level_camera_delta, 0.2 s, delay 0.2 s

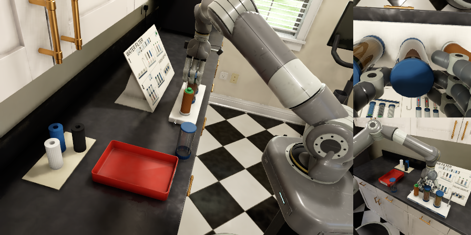R 156 556 1064, 0 100 1, -22 0 -97, 56, tips 0 -41 176, 30 35 178, 0 39 178, -30 34 178. Camera 1640, 8 60 79, 99 -14 0

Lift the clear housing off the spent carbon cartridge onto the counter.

R501501500499461499481t500530491i500485496m500480496r500486496
